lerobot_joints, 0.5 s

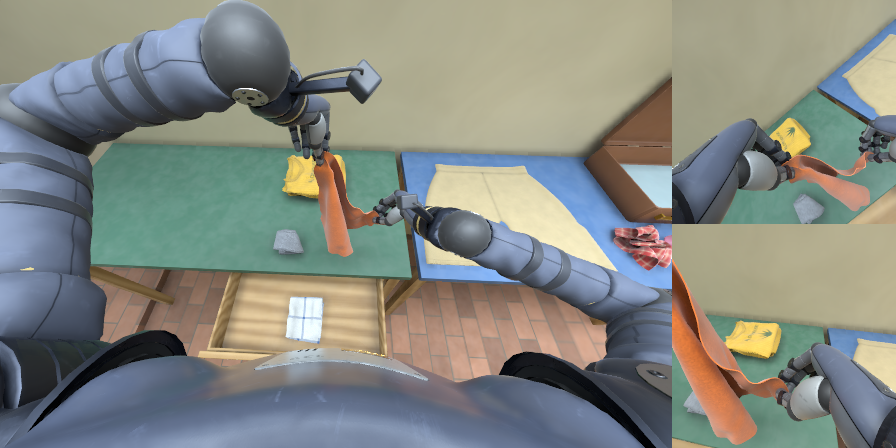R joints 35 52 -58 139 23 -67 96, 425 -79 1068, 9 57 -82, 99 -13 2, 0, tips 14 44 122, 21 55 125, 4 55 124, -12 51 122, -28 53 109. L joints 92 33 -70 127 68 -97 81, 442 49 1241, -1 -7 -100, -99 15 0, 0, tips 15 -40 126, 22 -50 126, 4 -51 126, -13 -47 122, -27 -49 109. Torso joints 828. Base. Head 3 58. Camera 119 4 1525, 53 3 -85, 5 -100 0
{"right_j1.pos": 35.0, "right_j2.pos": 52.3, "right_j3.pos": -57.7, "right_j4.pos": 139.3, "right_j5.pos": 22.7, "right_j6.pos": -67.2, "right_j7.pos": 96.4, "right_grip.pos": 0, "right_thumb_x.pos": 13.8, "right_thumb_y.pos": 43.8, "right_thumb_z.pos": 121.7, "right_index_x.pos": 21.1, "right_index_y.pos": 55.0, "right_index_z.pos": 124.9, "right_middle_x.pos": 3.6, "right_middle_y.pos": 54.7, "right_middle_z.pos": 124.2, "right_ring_x.pos": -12.5, "right_ring_y.pos": 51.0, "right_ring_z.pos": 121.9, "right_little_x.pos": -27.6, "right_little_y.pos": 53.4, "right_little_z.pos": 109.2, "left_j1.pos": 92.5, "left_j2.pos": 33.4, "left_j3.pos": -70.3, "left_j4.pos": 127.0, "left_j5.pos": 67.7, "left_j6.pos": -97.5, "left_j7.pos": 81.1, "left_grip.pos": 0, "left_thumb_x.pos": 14.5, "left_thumb_y.pos": -39.9, "left_thumb_z.pos": 125.6, "left_index_x.pos": 21.8, "left_index_y.pos": -50.5, "left_index_z.pos": 125.7, "left_middle_x.pos": 4.1, "left_middle_y.pos": -50.7, "left_middle_z.pos": 126.0, "left_ring_x.pos": -12.7, "left_ring_y.pos": -47.3, "left_ring_z.pos": 121.5, "left_little_x.pos": -27.3, "left_little_y.pos": -49.4, "left_little_z.pos": 108.8, "t1.pos": 828.1, "forward.pos": 0.0, "left.pos": 0.0, "turn_left.pos": 0.0, "pan.pos": 3.0, "tilt.pos": 58.1}

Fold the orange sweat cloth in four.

{"right_j1.pos": 46.4, "right_j2.pos": 58.9, "right_j3.pos": -57.0, "right_j4.pos": 137.7, "right_j5.pos": 43.5, "right_j6.pos": -67.7, "right_j7.pos": 77.9, "right_grip.pos": 0, "right_thumb_x.pos": 16.2, "right_thumb_y.pos": 49.5, "right_thumb_z.pos": 119.7, "right_index_x.pos": 20.0, "right_index_y.pos": 49.2, "right_index_z.pos": 122.7, "right_middle_x.pos": 3.9, "right_middle_y.pos": 53.3, "right_middle_z.pos": 123.6, "right_ring_x.pos": -12.5, "right_ring_y.pos": 51.0, "right_ring_z.pos": 121.9, "right_little_x.pos": -27.6, "right_little_y.pos": 53.6, "right_little_z.pos": 109.2, "left_j1.pos": 89.1, "left_j2.pos": 36.8, "left_j3.pos": -71.7, "left_j4.pos": 129.8, "left_j5.pos": 64.8, "left_j6.pos": -93.6, "left_j7.pos": 76.7, "left_grip.pos": 0, "left_thumb_x.pos": 16.1, "left_thumb_y.pos": -58.5, "left_thumb_z.pos": 118.9, "left_index_x.pos": 20.2, "left_index_y.pos": -40.6, "left_index_z.pos": 122.3, "left_middle_x.pos": 3.8, "left_middle_y.pos": -46.1, "left_middle_z.pos": 123.7, "left_ring_x.pos": -12.6, "left_ring_y.pos": -47.6, "left_ring_z.pos": 121.5, "left_little_x.pos": -27.2, "left_little_y.pos": -49.3, "left_little_z.pos": 108.7, "t1.pos": 828.6, "forward.pos": 0.0, "left.pos": 0.0, "turn_left.pos": 0.0, "pan.pos": 2.8, "tilt.pos": 58.1}
